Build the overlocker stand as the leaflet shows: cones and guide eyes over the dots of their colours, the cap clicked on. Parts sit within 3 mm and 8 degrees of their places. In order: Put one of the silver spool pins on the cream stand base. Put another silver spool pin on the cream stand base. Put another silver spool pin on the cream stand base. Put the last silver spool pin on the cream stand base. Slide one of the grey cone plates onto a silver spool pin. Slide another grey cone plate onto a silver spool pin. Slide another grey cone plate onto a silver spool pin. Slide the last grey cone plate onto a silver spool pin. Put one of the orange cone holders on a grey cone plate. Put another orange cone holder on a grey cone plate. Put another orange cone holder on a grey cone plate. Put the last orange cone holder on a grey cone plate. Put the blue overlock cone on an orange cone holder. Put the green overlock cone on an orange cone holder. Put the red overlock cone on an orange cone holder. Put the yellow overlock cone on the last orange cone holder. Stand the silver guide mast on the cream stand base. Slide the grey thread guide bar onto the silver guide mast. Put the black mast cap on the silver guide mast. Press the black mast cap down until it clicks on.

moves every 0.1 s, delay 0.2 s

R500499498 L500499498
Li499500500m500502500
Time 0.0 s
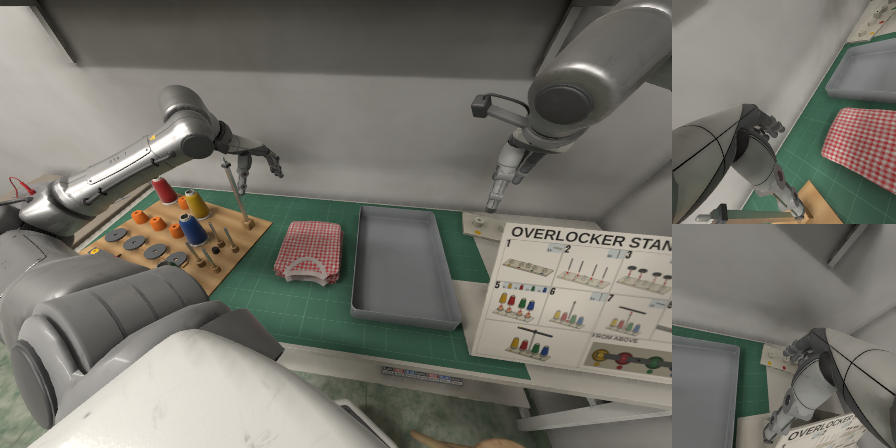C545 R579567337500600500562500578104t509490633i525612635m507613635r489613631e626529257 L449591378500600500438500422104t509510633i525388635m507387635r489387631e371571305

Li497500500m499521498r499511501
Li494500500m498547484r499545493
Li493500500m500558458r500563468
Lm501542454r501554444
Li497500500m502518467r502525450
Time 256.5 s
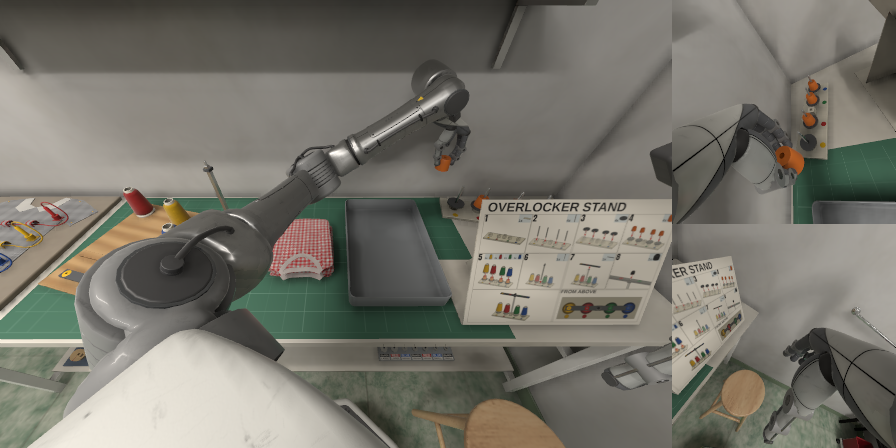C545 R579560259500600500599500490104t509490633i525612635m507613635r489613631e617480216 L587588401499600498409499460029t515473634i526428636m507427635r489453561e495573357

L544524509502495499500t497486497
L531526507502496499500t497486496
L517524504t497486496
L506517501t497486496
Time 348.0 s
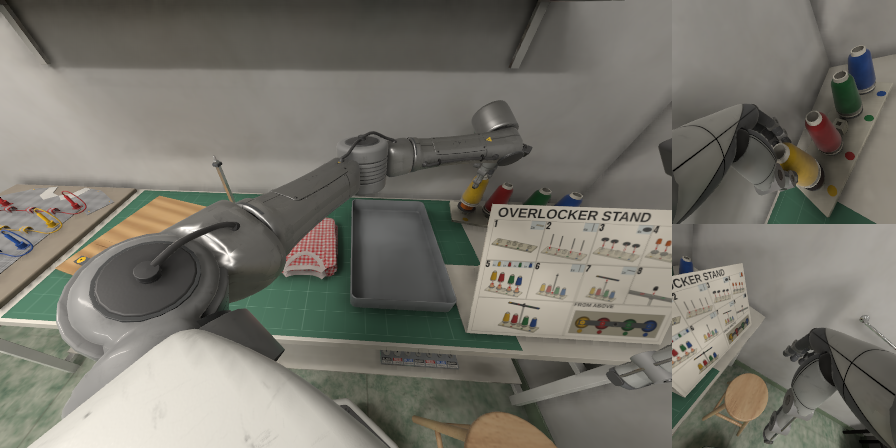C545 R579559259500600500599500490104t509490633i525612635m507613635r489613631e617480215 L616606399502600499431501428038t514476634i526422636m507423635r489453560e513562349

L499501499t501486497
Lt501486497
Lt501486497
Lt501486497
Lt501486497
Lt501486497
Lt501486497
Lt501486497
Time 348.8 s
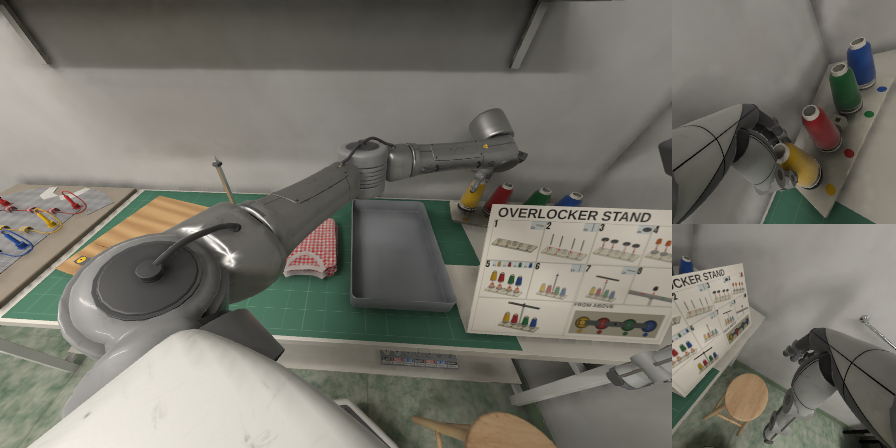C545 R579559259500600500599500490104t509490633i525612635m507613635r489613631e617480215 L616608399502600499431501428038t514476634i526422636m507423635r489453560e513564349

Lt501486497
Lt501486497m499506499
L498498498t501486497
Lt501486497
L498499499t501486497
Lt501486497
Lt501486497
L498499499t501486497
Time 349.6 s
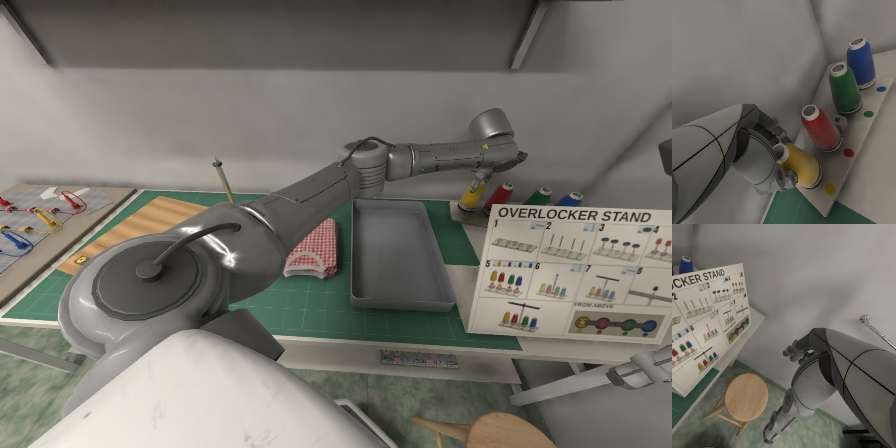C545 R579559259500600500599500490104t509490633i525612635m507613635r489613631e617480215 L616608399502600499431501428038t514476634i526422636m506423635r489453560e513564350

L498501499t500489498i499507499m500505499
L498502499t500496499i500503499m500502499
L498502499t500501500i500499500m500499500
hold
Li500499500m500499500
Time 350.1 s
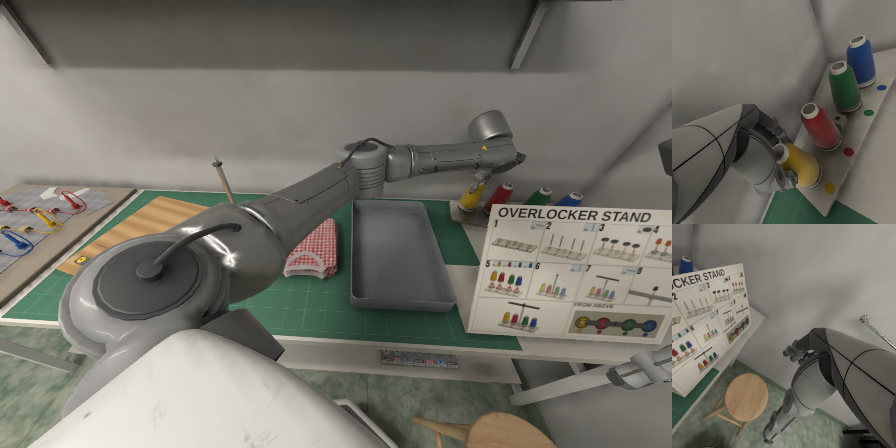C545 R579559259500600500599500490104t509490633i525612635m507613635r489613631e617480215 L615609399502600499431501428040t514478634i526421635m506422635r489453560e513564350

L499499499t500501500i500499500m500499500
Lt500502500i500497500m500497500
Lt499505500i500496500m500495500r500501503
Lr500502506
Lt500502500r500503507
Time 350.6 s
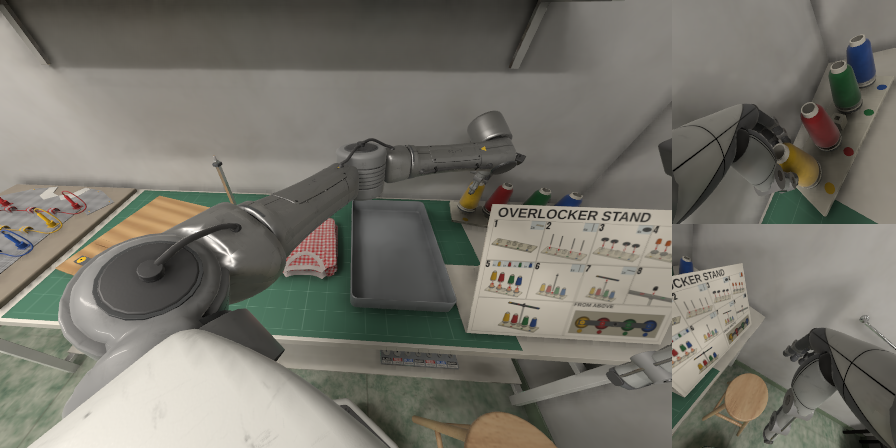C545 R579559259500600500599500490104t509490633i525612635m507613635r489613631e617480215 L615609399502600499431501428044t514479634i526418636m506420635r489453560e513565350

L498498499r500502507
L498491499r500501505
L498483499
L497475498e502486501
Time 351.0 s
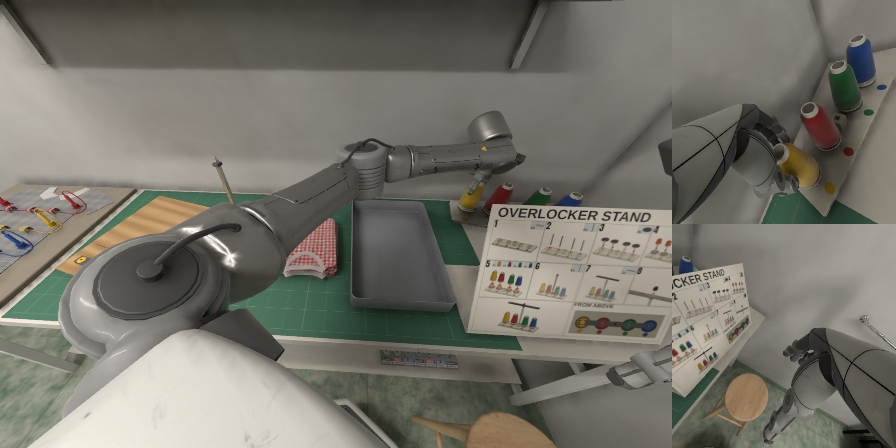C545 R579559259500600500599500490104t509490633i525612635m507613635r489613631e617480215 L615609399502600499431501428050t513482634i526416636m506416635r489457569e513564350

L494472496r500500501e498484504
L484474492500501500500e483489511
L472480488500502500500e469497518
L460485484499504500500e456501522
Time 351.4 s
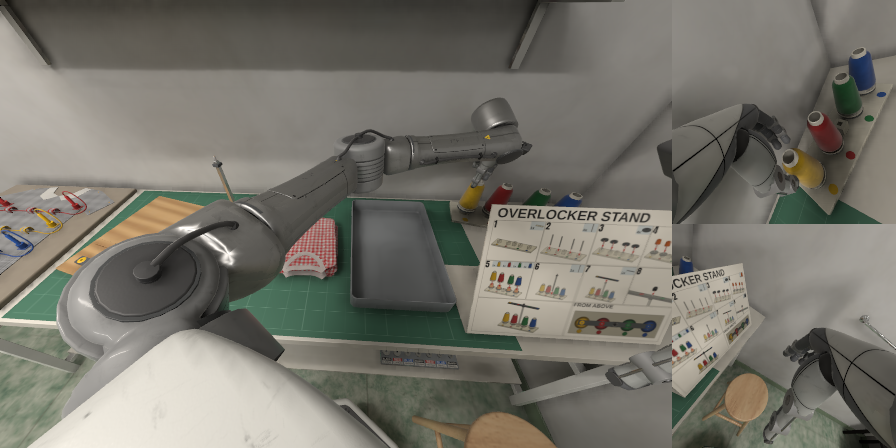C545 R579560259500600500599500490104t509490633i525612635m507613635r489613631e617480215 L614599398502600500431501428050t513482634i526416636m506416635r489457571e509559353

L453488481499505500500e450501522
L453492480499505501500
L459496482499504501500
L471502486499503501500
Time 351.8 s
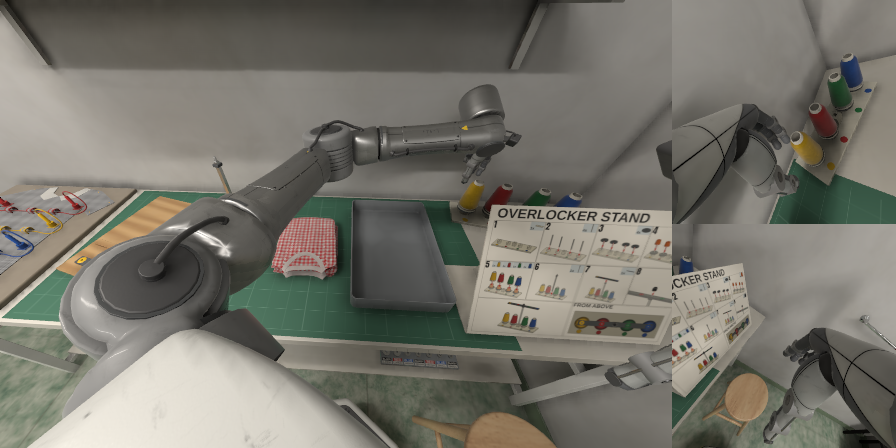C545 R579559259500600500599500490104t509490633i525612635m507613635r489613631e617480215 L598593392503600500427502431050t513482634i526416636m506416635r489457571e488559362

L482508491
L491507496
L497503498
hold
